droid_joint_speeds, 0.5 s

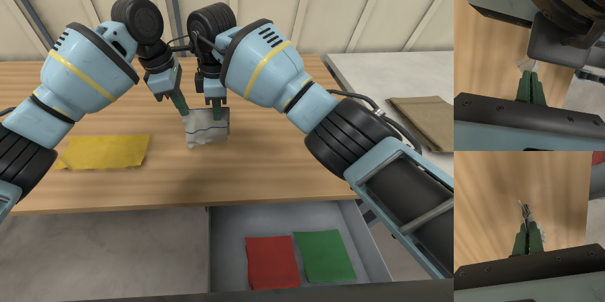R joints 102 -5 -55 51 -125 108 136, 609 1 963, -1 -1 -100, -100 0 1, 4. L joints 99 15 -53 70 72 -103 -43, 609 86 982, -1 -24 -97, -100 0 1, 2. Torso joints 421. Base. Head -3 50. Camera 188 -3 1323, 63 -3 -77, -5 -100 0

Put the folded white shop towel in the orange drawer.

[0.01, -0.02, 0.00, -0.06, 0.00, -0.02, -0.03, 0.95, 0.01, -0.01, 0.00, -0.04, 0.00, 0.01, -0.03, 0.99, 0.000, -0.207, -0.054, -0.004, 0.00, 0.00]
